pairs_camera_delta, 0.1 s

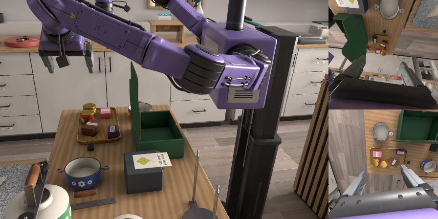R -234 -270 1153, -3 90 42, 43 40 -81, 94. L -253 -116 779, -8 48 87, -99 1 -10, 94. Base. Camera 603, 3 -91 -42

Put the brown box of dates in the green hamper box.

R: position x=+0 y=-1 z=+2 rotation rx=-0.1 ry=+0.0 rz=+0.0 | L: position x=+0 y=-1 z=+1 rotation rx=-0.1 ry=+0.0 rz=+0.0 | base forward=+0 left=+0 turn_left=+2.9
